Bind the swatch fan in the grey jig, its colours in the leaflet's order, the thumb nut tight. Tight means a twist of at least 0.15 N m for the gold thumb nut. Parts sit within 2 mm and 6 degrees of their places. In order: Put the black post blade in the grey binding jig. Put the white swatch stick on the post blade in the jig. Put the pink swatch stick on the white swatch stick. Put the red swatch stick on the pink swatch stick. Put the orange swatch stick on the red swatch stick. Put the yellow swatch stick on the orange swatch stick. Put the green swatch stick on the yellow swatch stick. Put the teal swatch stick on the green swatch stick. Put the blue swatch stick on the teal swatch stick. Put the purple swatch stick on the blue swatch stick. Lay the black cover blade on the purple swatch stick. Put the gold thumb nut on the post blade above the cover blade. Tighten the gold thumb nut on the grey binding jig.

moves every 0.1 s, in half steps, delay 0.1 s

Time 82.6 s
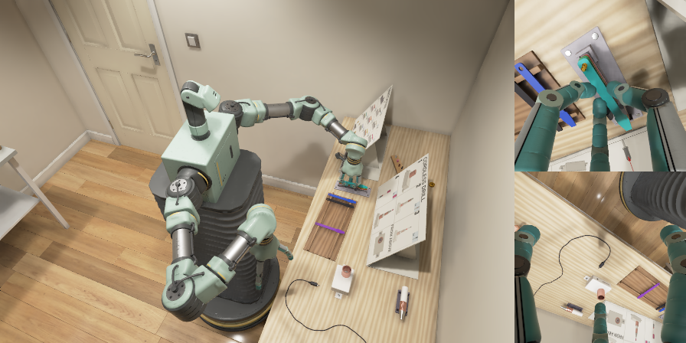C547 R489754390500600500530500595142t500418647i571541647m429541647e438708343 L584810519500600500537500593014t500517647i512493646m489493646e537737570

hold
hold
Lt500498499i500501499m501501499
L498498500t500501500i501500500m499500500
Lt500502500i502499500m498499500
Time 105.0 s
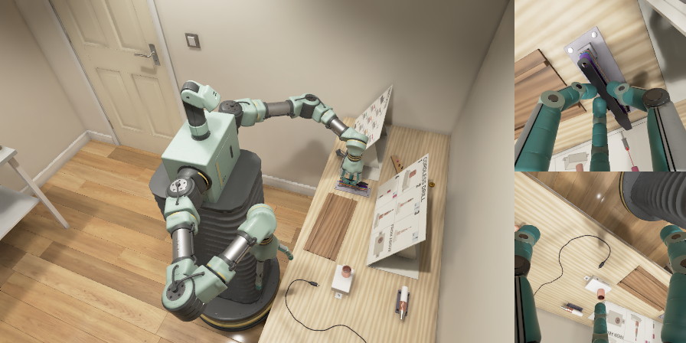C547 R489754390500600500530500595142t500418647i571541647m429541647e438708343 L584805519500600500538500592012t500518647i510493646m490493646e537735571

L496500500
L498502500
L498506500
L498506500
L498508500
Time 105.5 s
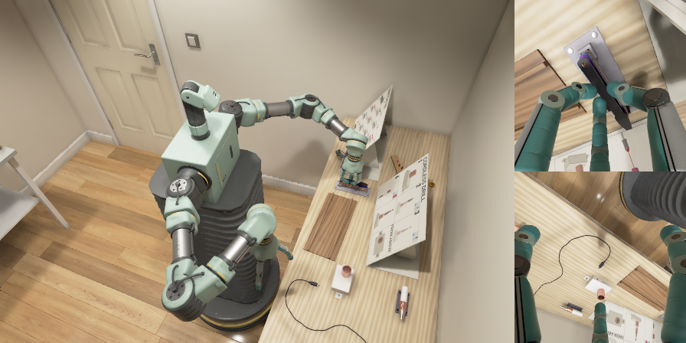C547 R489754390500600500530500595142t500418647i571541647m429541647e438708343 L584806519500600500538500592012t500518647i510493646m490493646e537736571

L498506500
L498504500
hold
hold
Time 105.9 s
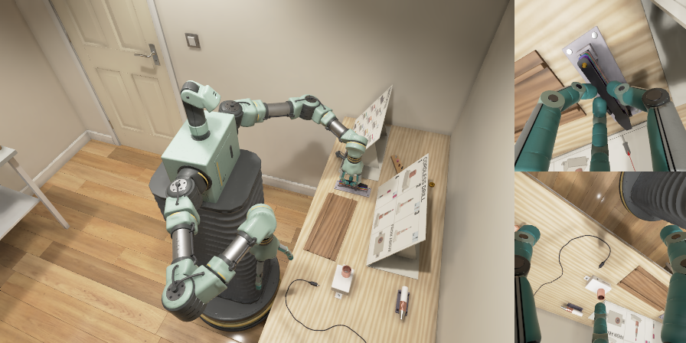C547 R489754390500600500530500595142t500418647i571541647m429541647e438708343 L584808519500600500538500592012t500518647i510493646m490493646e537736570

hold
L498502502
L498506500
L496506500
hold
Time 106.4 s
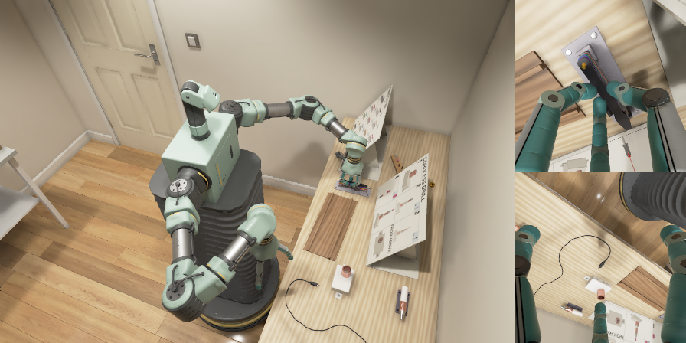C547 R489754390500600500530500595142t500418647i571541647m429541647e438708343 L584809519500600500538500592012t500517647i510493646m490494646e537737570

Li498501499m503501498
L498500502
Lt500499500m502500499
hold
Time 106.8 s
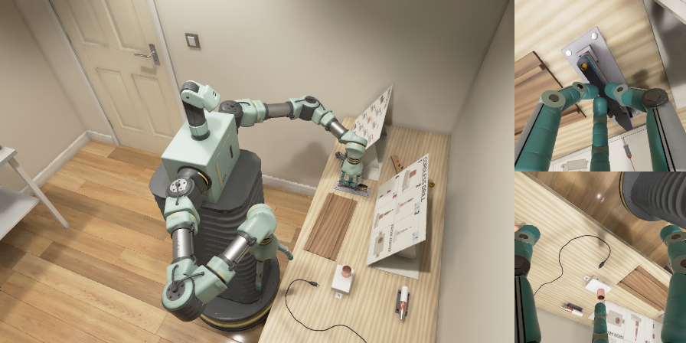C547 R489754390500600500530500595142t500418647i571541647m429541647e438708343 L584809519500600500538500592007t500515646i509495645m492495645e537737570

hold
Lt500501500i502499500m498499500
Lt500504500i506497501m493497501
Lt500506500i509495501m490495501
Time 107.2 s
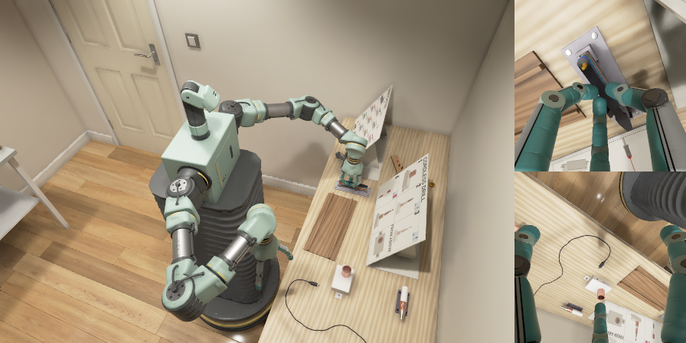C547 R489754390500600500530500595142t500418647i571541647m429541647e438708343 L584809519500600500538500592011t500517646i510493645m490494645e537737570

Li509496501
Lm494497501
L498494500i503499501
L498482500
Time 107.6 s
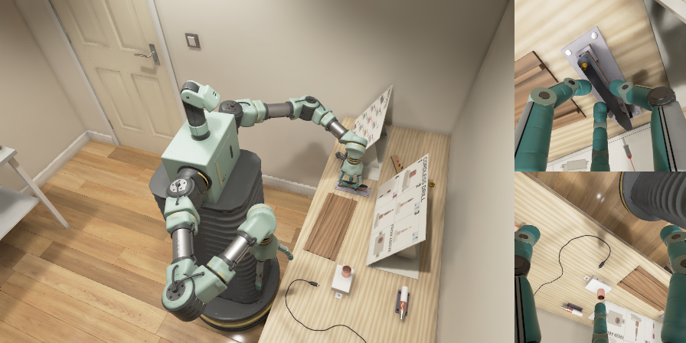C547 R489754390500600500530500595142t500418647i571541647m429541647e438708343 L584809519500600500538500592026t500521646i518490646m482490646e537737570

L496464502
L496438502
L494416502
L488398503
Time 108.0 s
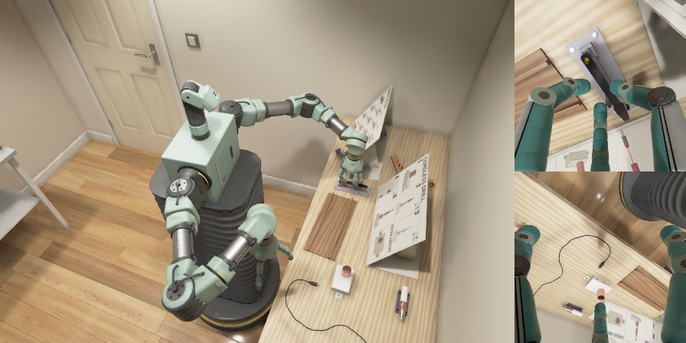C547 R489754390500600500530500595142t500418647i571541647m429541647e438708343 L584802519500600500538500592027t500522646i519489647m481489646e537734571

L482388503
L478388503
L476396504
L478416505
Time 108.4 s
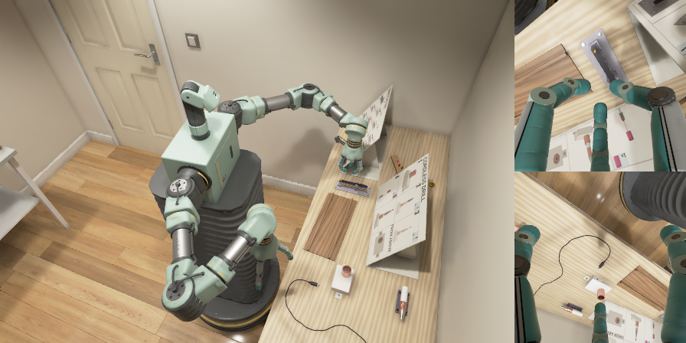C547 R488754390500600500530500595142t500418647i571541647m429541647e438708343 L581783519500600500538500592027t500522646i519489647m481489646e537724575

L484440503
L490466503
hold
hold
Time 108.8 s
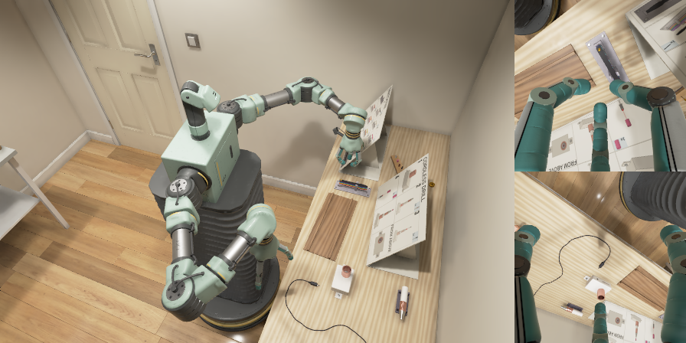C547 R488754390500600500530500595142t500418647i571541647m429541647e438708343 L578773520500600500538500592027t500522646i519489647m481489646e537717577

hold
hold
B499502496
B498506489
B496510480
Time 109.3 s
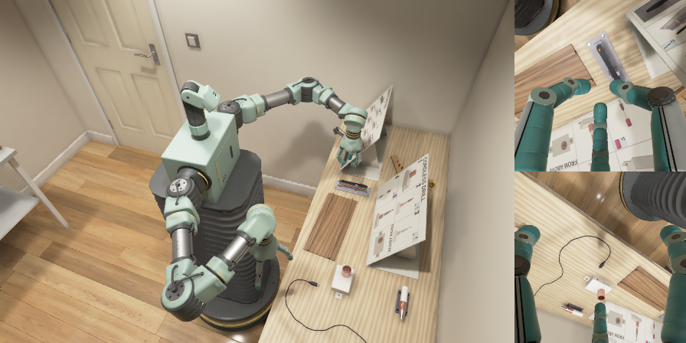C547 R488754390500600500531500595142t500418647i571541647m429541647e438708343 L579773519500600500539500592027t500522646i519489647m481489646e537717577

B495514472
B493519465
B492523457
L499498504 B491526450
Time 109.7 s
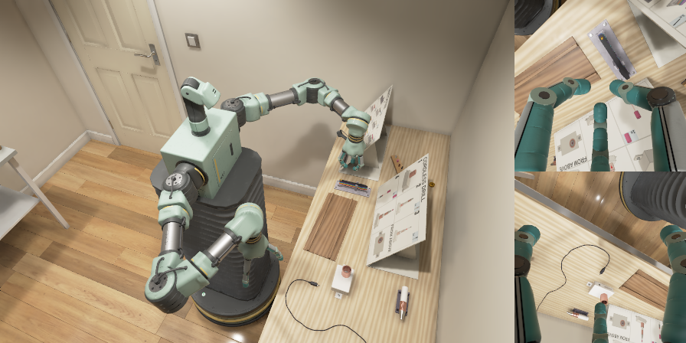C547 R478754392500600500539500592142t500418647i571541647m429541647e426708349 L581773512500600501547500588027t500522646i519489647m481489646e543717574

B490530444
B489533438
B488536432
B487538428
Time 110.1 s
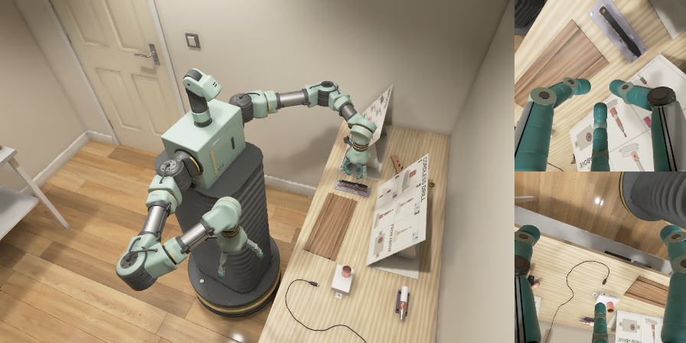C547 R461754399500600500555500584142t500418647i571541647m429541647e403708365 L583773500500600500562500579027t500522646i519489647m481489646e556717567

B487540424
B487542421
B487543418
B486544417
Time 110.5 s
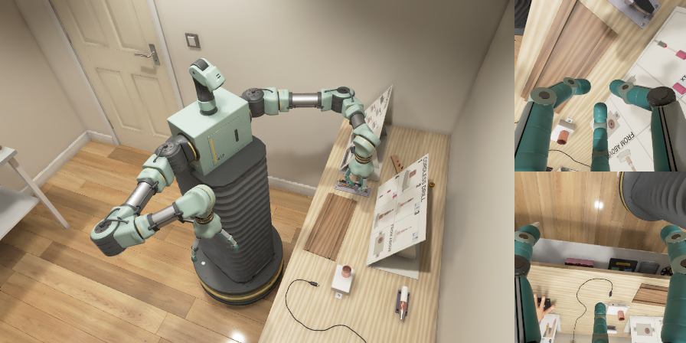C547 R440754413500600500572500569142t500418647i571541647m429541647e377708392 L582773483500600500578500562027t500522646i519489647m481489646e571717555

B486545416
B486545416
B486544417
B486542419
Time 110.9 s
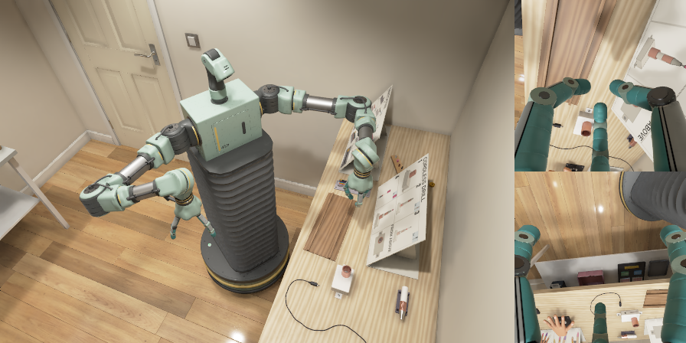C547 R422754432500600500587500549142t500418647i571541647m429541647e356708428 L577773465500600500591500541027t500522646i519489647m481489646e584717537

B487541422
B488540425
B488538429
B488535434
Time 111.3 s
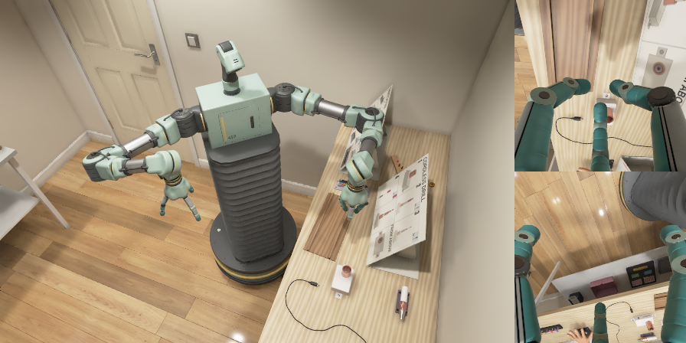C547 R411754454500600500596500527142t500418647i571541647m429541647e344708465 L568773450500600500598500519027t500522646i519489647m481489646e592717518

B489532439
B490529445
B491525452
B493521459
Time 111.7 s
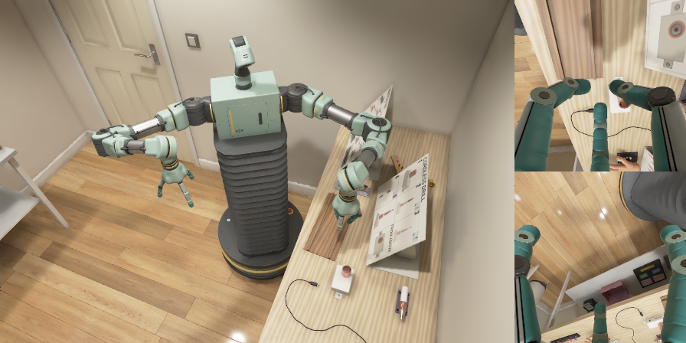C547 R405754472500600500600500510142t500418647i571541647m429541647e342708496 L559773440500600500600500501027t500522646i519489647m481489646e595717502

B494517466
B495514474
B496509483
B498505491
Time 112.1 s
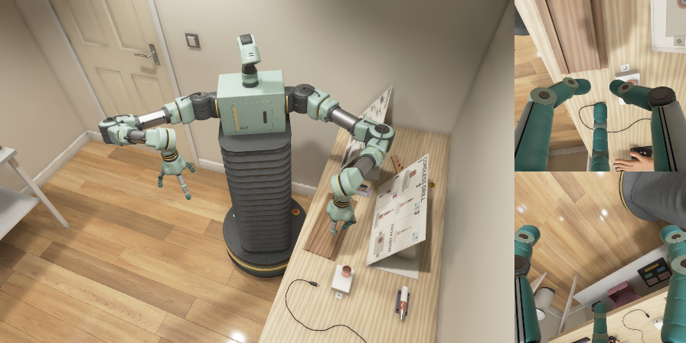C547 R404754481500600500600500501142t500418647i571541647m429541647e343708514 L554773435500600500600500492027t500522646i519489647m481489646e595717493

hold
hold
hold
hold
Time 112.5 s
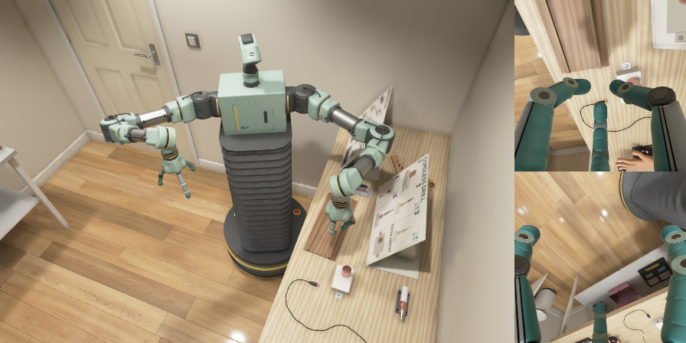C547 R403754482500600500600500500142t500418647i571541647m429541647e343708517 L553773435500600500600500491027t500522646i519489647m481489646e595717491

hold
hold
L516494520500492500500t500507501i505497500m494497500
L533492541500482500500
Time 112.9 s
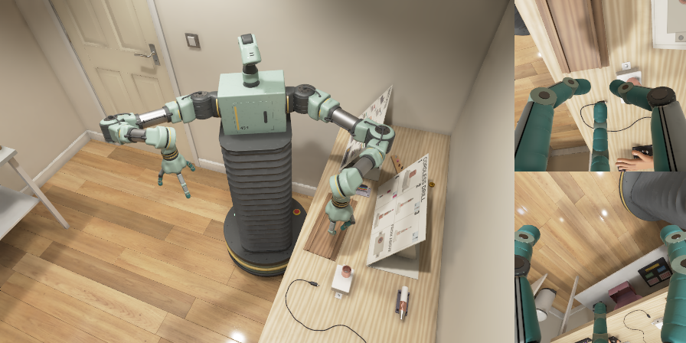C547 R403754482500600500600500500142t500418647i571541647m429541647e343708517 L554773436500600500600500492029t500523646i520489647m480489647e596717492

L557490565498470500500t500505500m495497500
L571488583498462500500
L581486593498458500500
L584484598500456500500
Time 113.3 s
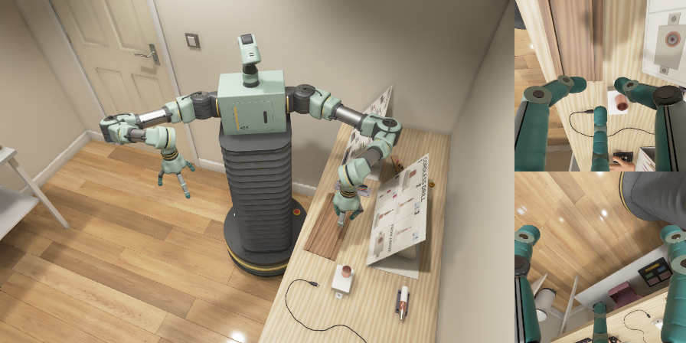C547 R403754482500600500600500500142t500418647i571541647m429541647e343708517 L565771448501600499599499513039t500528646i524487647m476486647e608717505

L584484598500456500500
L582484597500456500500
L582484597500456500500
L582486597500456500500
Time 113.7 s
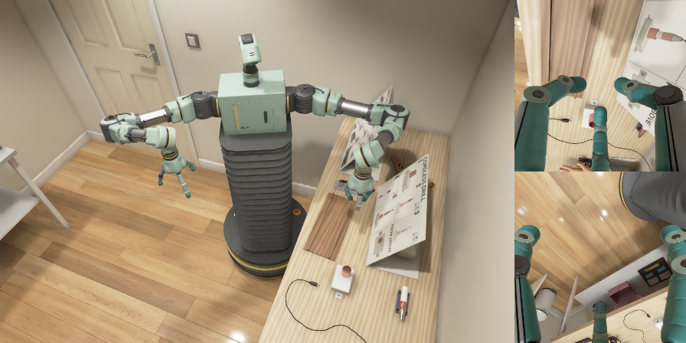C547 R403754482500600500600500500142t500418647i571541647m429541647e343708517 L579769463501600498593500536040t500528646i524486647m475486647e616717520

L582484597500456500500
L582484597500456500500
L582484596500456498500
L582484596500454498500
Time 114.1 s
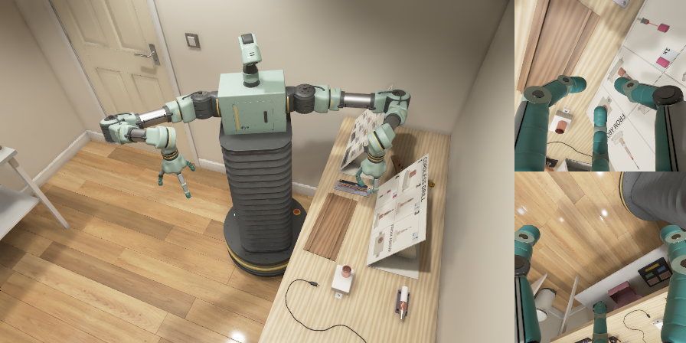C547 R403754483500600500600500500142t500418647i571541647m429541647e343708516 L596767483502600498578500563040t500528646i524486647m475486647e624715547

L582486597500454498500
L582486597498456500500
L582486597498456500500e492496613
L584486596498456500500e485500605
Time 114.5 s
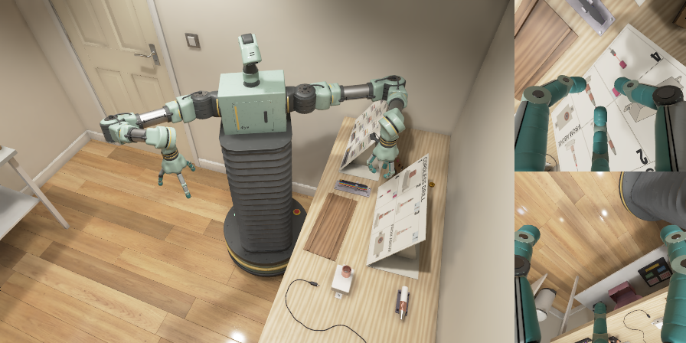C547 R403754482500600500600500500142t500418647i571541647m429541647e343708516 L611764500502600498557500582040t500528646i524486647m475486647e624713569

L584488598500460498500
L586492598500468498500
L588500599500480498500
L592510598
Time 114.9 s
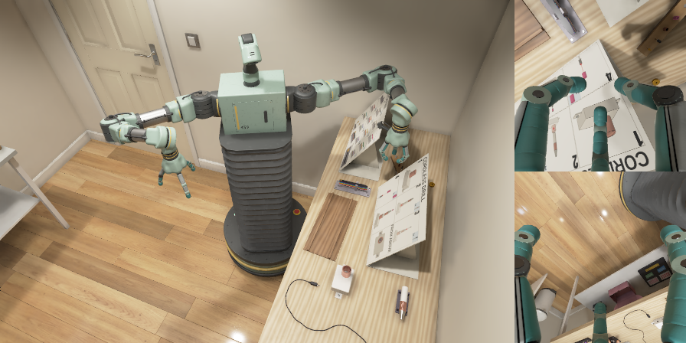C547 R403754482500600500600500500142t500418647i571541647m429541647e343708516 L624763515503600498540500592040t500528646i524486647m475486647e621713584

L598524591e474500566
L601540577e482506543
L604558547500500500500e499518506
L607572517e515524473
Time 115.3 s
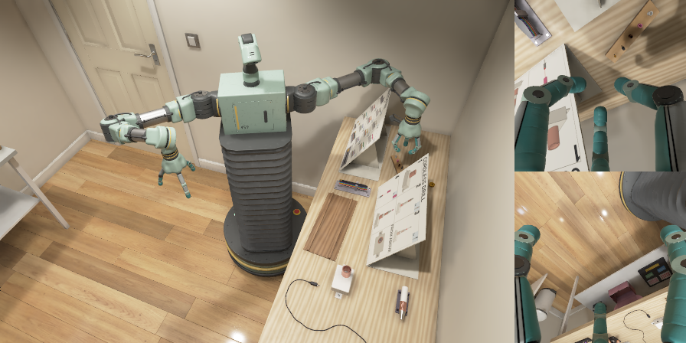C547 R403754483500600500600500500142t500418647i571541647m429541647e343708516 L642769530503600498537501593040t500528646i524486647m475486647e616713596

L606578488
L602582471
L594580460
L584574458
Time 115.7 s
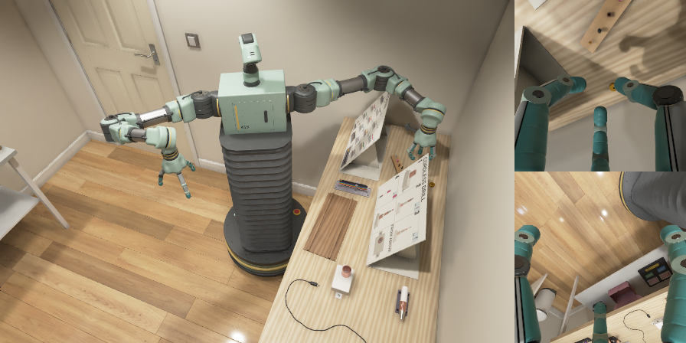C547 R404754482500600500600500500142t500418647i571541647m429541647e344708516 L663785527502600499537500593040t500528646i524486647m475486647e621718585

L566556462
L546538472
L525520483
hold
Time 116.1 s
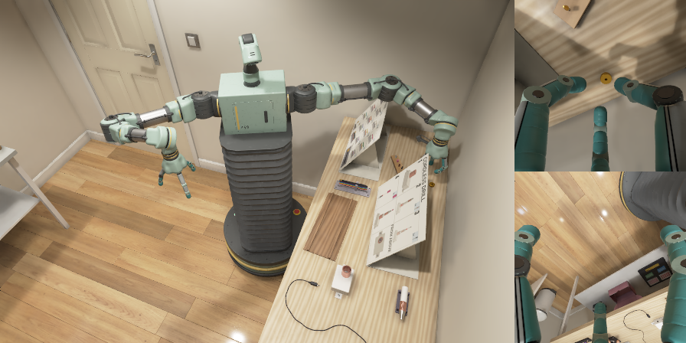C547 R404754482500600500600500500142t500418647i571541647m429541647e343708516 L673794522503600499537500593040t500528646i524486647m475486647e623719574

hold
hold
hold
hold
hold
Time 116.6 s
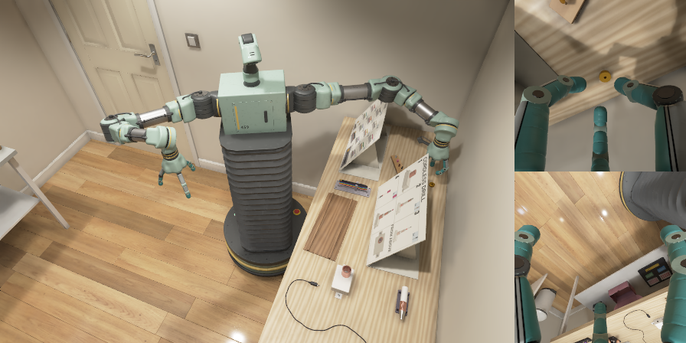C547 R404754482500600500600500500142t500418647i571541647m429541647e343708516 L673795521503600498537500593040t500528646i524486647m475486647e623719572

hold
L496494501
hold
L496496501
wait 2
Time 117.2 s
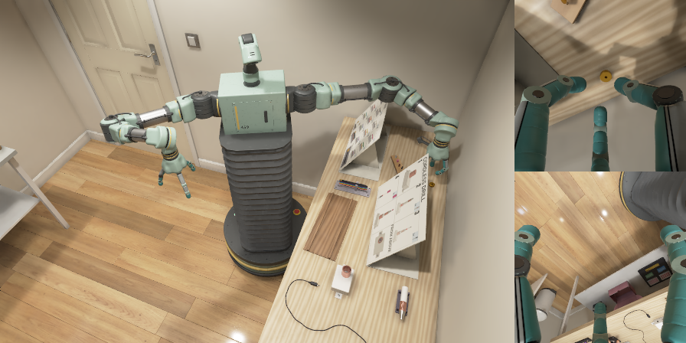C547 R404754482500600500600500500142t500418647i571541647m429541647e343708516 L673794521503600498537500593040t500528646i524486647m475486647e623719572

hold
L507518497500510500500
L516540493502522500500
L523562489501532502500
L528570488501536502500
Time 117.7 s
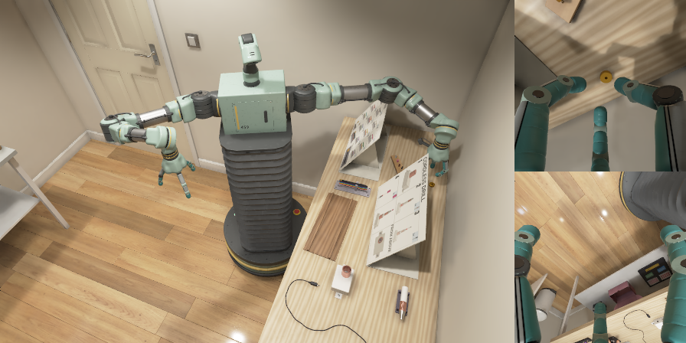C547 R403754483500600500600500500142t500418647i571541647m429541647e343708516 L674798521503600499542500591040t500528646i524486647m475486647e624720569

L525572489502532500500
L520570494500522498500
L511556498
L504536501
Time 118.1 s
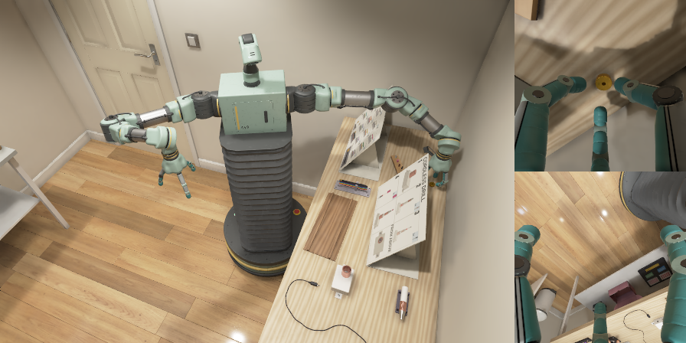C547 R404754482500600500600500500142t500418647i571541647m429541647e343708516 L679811518501600500559500581040t500528646i524486647m475486647e624721552

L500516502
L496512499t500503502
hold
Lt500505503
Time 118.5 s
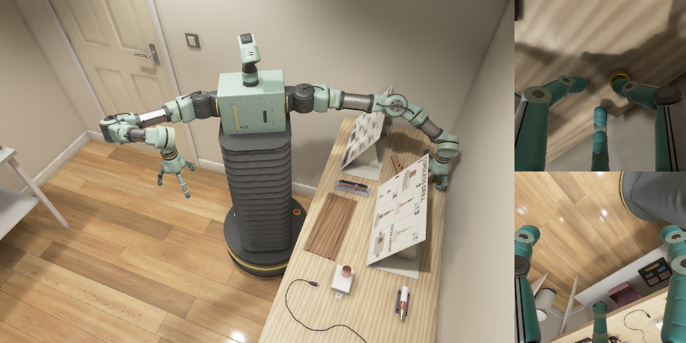C547 R403754483500600500600500500142t500418647i571541647m429541647e343708516 L680815519503600500560498580038t500525645i524486647m475486647e623723546

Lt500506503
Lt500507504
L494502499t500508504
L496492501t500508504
